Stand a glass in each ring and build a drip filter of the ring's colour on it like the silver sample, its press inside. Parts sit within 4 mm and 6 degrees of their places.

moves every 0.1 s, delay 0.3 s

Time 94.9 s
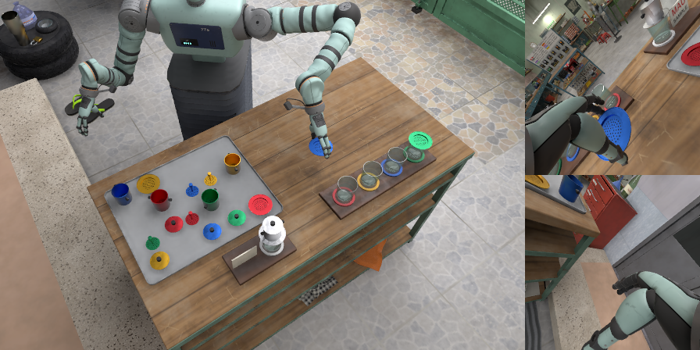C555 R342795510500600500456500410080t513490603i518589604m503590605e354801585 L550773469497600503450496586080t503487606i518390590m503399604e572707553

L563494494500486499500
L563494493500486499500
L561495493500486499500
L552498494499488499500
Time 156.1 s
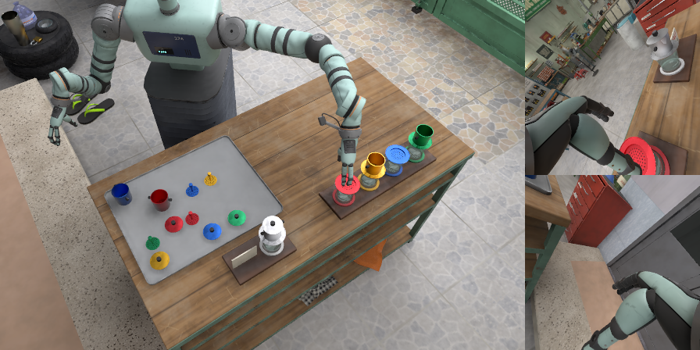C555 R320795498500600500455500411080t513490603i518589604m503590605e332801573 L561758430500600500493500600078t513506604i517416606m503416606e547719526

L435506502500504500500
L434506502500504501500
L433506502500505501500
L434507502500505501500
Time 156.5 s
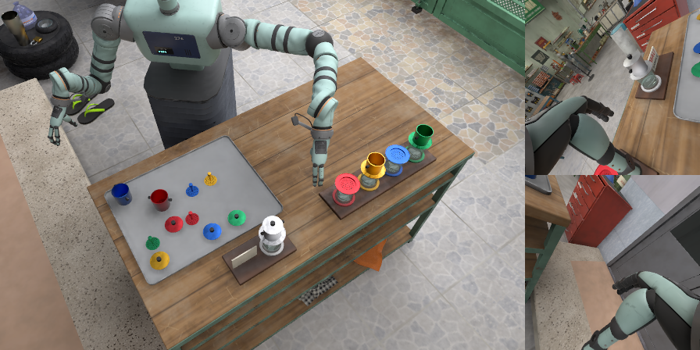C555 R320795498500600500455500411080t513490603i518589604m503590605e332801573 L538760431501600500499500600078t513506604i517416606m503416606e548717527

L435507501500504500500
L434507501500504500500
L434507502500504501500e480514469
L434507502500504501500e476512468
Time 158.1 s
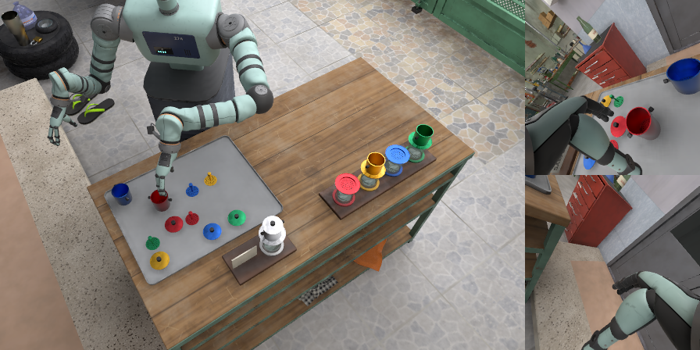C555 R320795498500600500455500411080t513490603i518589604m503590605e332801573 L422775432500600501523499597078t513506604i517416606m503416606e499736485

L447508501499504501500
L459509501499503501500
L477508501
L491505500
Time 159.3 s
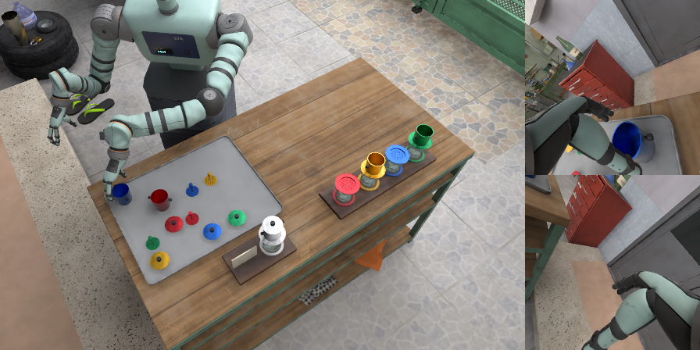C555 R320795498500600500455500411080t513490603i518589604m503590605e332801573 L384783432500600500530500595078t513506604i517416606m503416606e460740485

L502519501t500495500i500503500m500504500
L501516501t500495500m500504500e498506502
L501509501t500495500i500502500m500505500
L502504501t500495500i500502500m500505500
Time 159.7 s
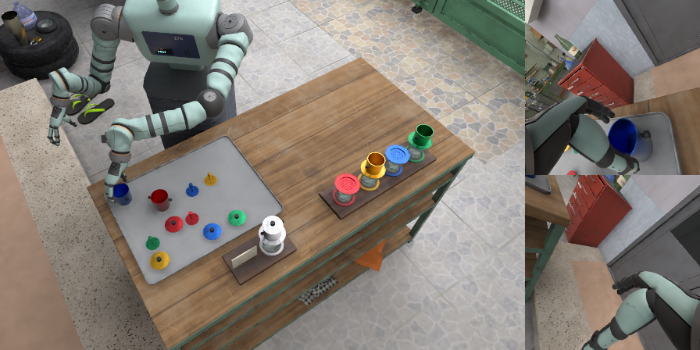C555 R320795498500600500455500411080t513490603i518589604m503590605e332801573 L384787432500600500530500595067t513500605i517420606m503420606e460742486

Lt500496500i500502500m500505500
L501498501t500496500i500502500m500505500
Lt500496500i500502500m500505500
Lt499500500i500502500m500502500
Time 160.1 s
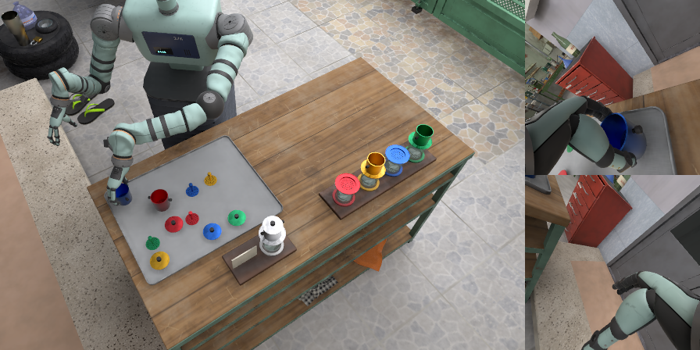C555 R320795498500600500455500411080t513490603i518589604m503590605e332801573 L384792432500600500530500595057t513494605i517423606m503426606e460744486

Lt499501500i500502500m500500499
Li500502500
Li500502500
Li501502499
Li501502500
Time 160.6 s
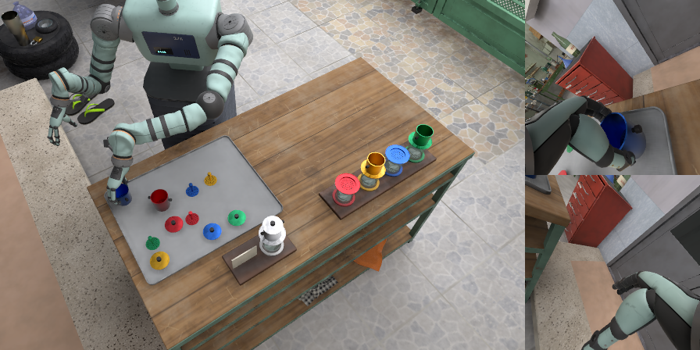C555 R320795498500600500455500411080t513490603i518589604m503590605e332801573 L384792432500600500530500595054t513493605i517425606m503429606e460744486

Li500504500
Li500505500
L502498501i499500500
L503498501t501493500i500502500m500502500
Lt501486499i500505500m500504500
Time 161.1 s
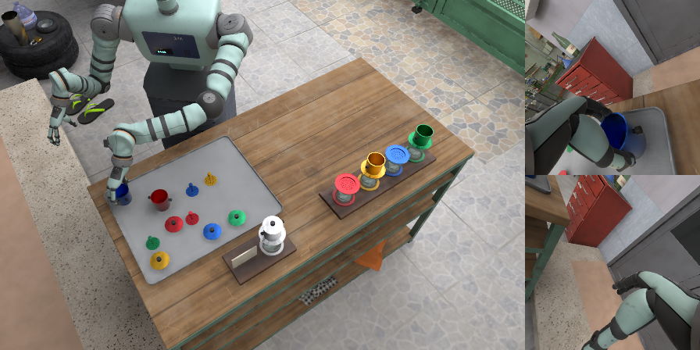C555 R320795498500600500455500411080t513490603i518589604m503590605e332801573 L384792432500600500530500595052t512494605i518429606m503429605e460744486

Lt501482498i500510499m500505500
Lt501484498
Lt500484498i499513499m501508499
L501496501
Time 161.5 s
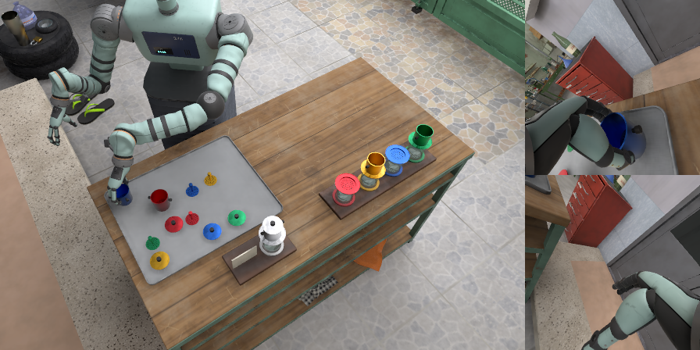C555 R320795498500600500455500411080t513490603i518589604m503590605e332801573 L385792432500600500530500595049t513491605i518429606m503429605e460744486

L501493501
L506485502t501483498
L514474503500498500500
L527466504500495500500
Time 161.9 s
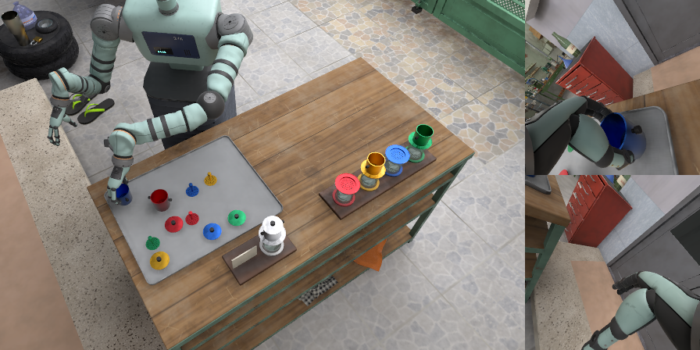C555 R320795498500600500455500411080t513490603i518589604m503590605e332801573 L385791432500600500530500595048t512491604i518430606m503430605e460743486

L540463506500493500500
L551468508501492500500e546484494
L559475508501490500500
L563482509501489500500
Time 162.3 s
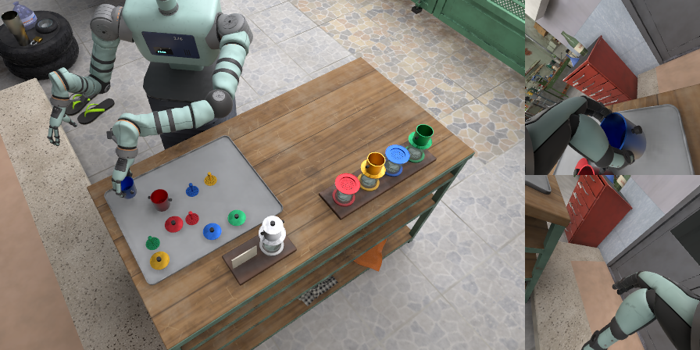C555 R320795498500600500455500411080t513490603i518589604m503590605e332801573 L393780433500600499526501597048t512491604i518431606m503431605e467740484

L565487509501489499500
L566490509501488499500
L565491509501488499500
L565491510501488499500
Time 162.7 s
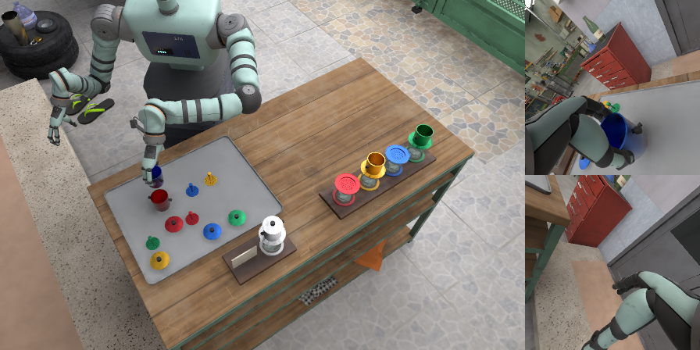C555 R320795498500600500455500411080t513490603i518589604m503590605e332801573 L418771436499600499511501599048t512491604i518431606m503431605e490734483

L566491509501488499500
L566491509501488500500
L565491510501489500500
L565491510501489499500
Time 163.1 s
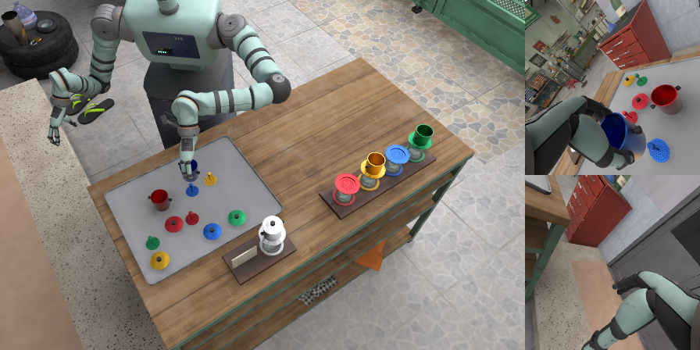C555 R320795498500600500455500411080t513490603i518589604m503590605e332801573 L447767440500600499494501600048t512491604i518431606m503431605e513730490

L565490509501488499500
L565490509501488499500
L565490509501488500500
L565491509501488500500
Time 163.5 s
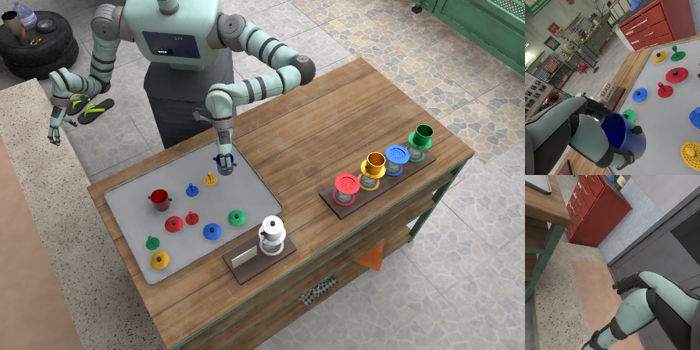C555 R320795498500600500455500411080t513490603i518589604m503590605e332801573 L475764444500600499477501597048t512491604i518431606m503431605e533724504

L565491510500488499500
L564491510500489499500
L564490509500489499500
L564490509500488499500
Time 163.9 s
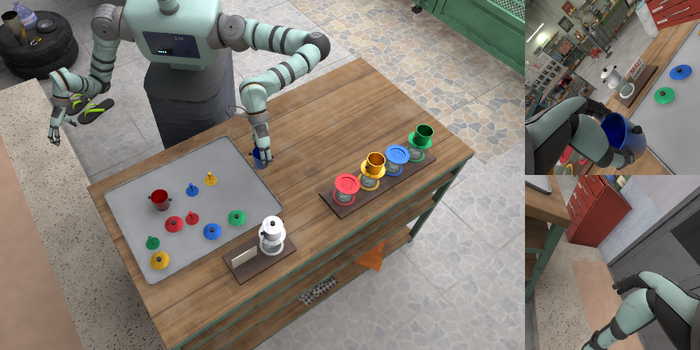C555 R320795498500600500455500411080t513490603i518589604m503590605e332801573 L504760447499600500460500592048t512491604i518431606m503431605e545715522

L563490510500488500500
L563490510500489500500
L564490510500489499500
L563490509500489499500
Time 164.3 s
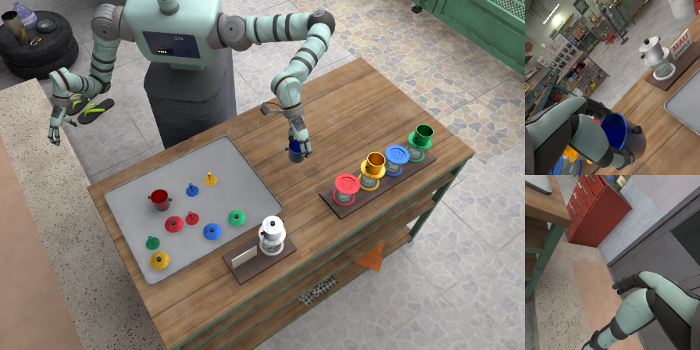C555 R320795498500600500455500411080t513490603i518589604m503590605e332801573 L533757451500600500444500583048t512491604i518431606m503431605e549707538

L563491509500488499500
L563491509500488499500
L563493510500489499500
L563495510500489499500
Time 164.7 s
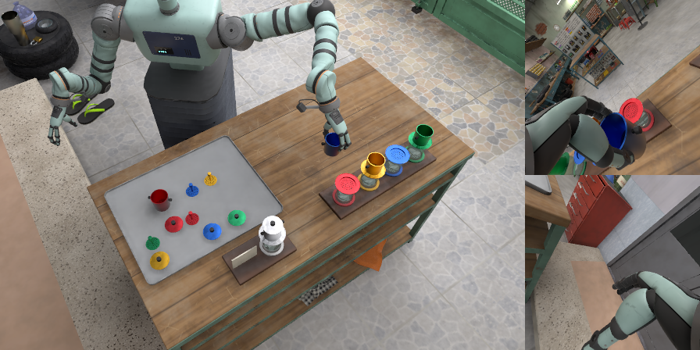C555 R320795498500600500455500411080t513490603i518589604m503590605e332801573 L561753455499600500431499573048t512491604i518431606m503431605e549701546

L563497509500488499500
L561504509500489499500
L557513508500490499500
L547521507500491499500
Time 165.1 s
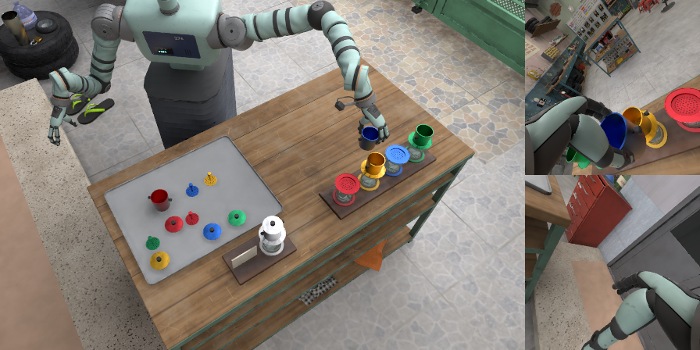C555 R320795498500600500455500411080t513490603i518589604m503590605e332801573 L590751459499600500420499560048t512491604i518431606m503431605e549702545

L534528505500493498500
L521526504500495498500e497518481
L509516502
L501506500
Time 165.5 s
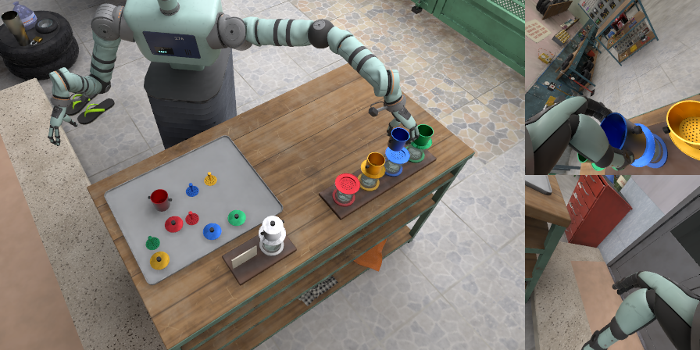C555 R320795498500600500455500411080t513490603i518589604m503590605e332801573 L613758462499600500412499548048t512491604i518431606m503431605e550712535

hold
hold
hold
hold
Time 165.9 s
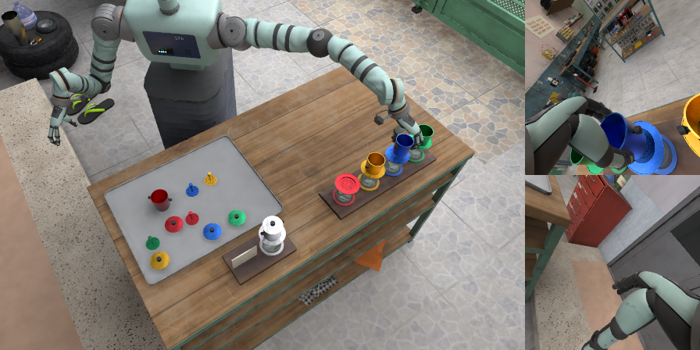C555 R320795498500600500455500411080t513490603i518589604m503590605e332800573 L617765462500600500411500545048t512491604i518431606m503431605e549717530

hold
L497498501
L496498501
hold
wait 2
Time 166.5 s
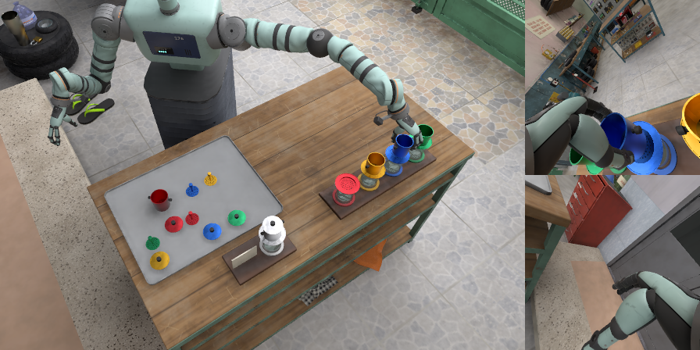C555 R320795498500600500455500411080t513490603i518589604m503590605e332801573 L617765462500600500411500545048t512491604i518431606m503431605e549717530

L499499501
L499501502
L498504502
L498506501
L498506501
